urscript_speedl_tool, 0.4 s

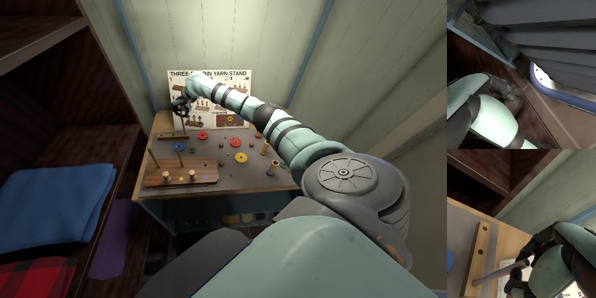R -177 460 562, 0 100 0, -91 0 42, 2, tips 15 27 91, 16 45 93, 5 37 57. L -210 967 -209, 4 96 -28, 13 -28 -95, 81, tips 13 10 103, 18 -89 104, 3 -90 105. Base. Head -36 48. Camera 1434, 3 78 63, 100 -4 0

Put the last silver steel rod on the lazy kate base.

speedl(in_tool([0.066, -0.098, -0.081, 0.00, 0.00, -0.43]), a=5) # right
rq_move(253) # right
set_thumb([0.002, 0.004, -0.002]) # right
set_index([-0.002, 0.000, 0.000]) # right
set_middle([0.000, 0.000, 0.000]) # right
speedl(in_tool([0.000, 0.000, 0.000, 0.00, 0.00, 0.00]), a=5) # left
rq_move(0) # left
set_thumb([0.000, 0.000, 0.000]) # left
set_index([0.000, 0.000, 0.000]) # left
set_middle([0.000, 0.000, 0.000]) # left
set_base([0.000, 0.000, 0.000])
set_head([0.00, 0.00])
